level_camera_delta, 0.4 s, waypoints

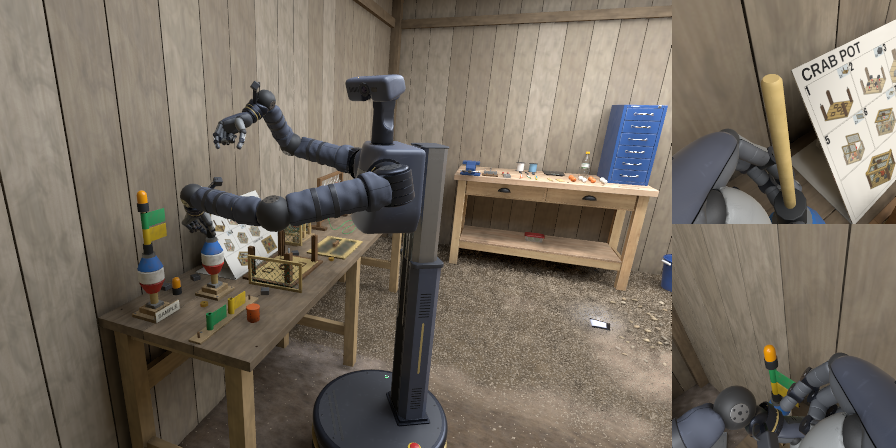R -341 133 1286, 4 77 -64, -100 0 -5, 33, tips 15 14 124, 15 79 125, 7 44 74, -10 40 66, -21 39 60. L -427 433 1309, 33 86 38, 76 -1 -65, 18, tips 16 -30 124, 25 -63 125, 6 -64 124, -10 -41 57, -22 -41 51. Base. Camera 1428, 1 29 96, 100 -2 0

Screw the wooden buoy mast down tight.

R500500500501500500500t499501500i500500500m500500500r500500500l500500500 L501500500500503500485t502468486i495519493m500514494r499499499l500499499 B500500500
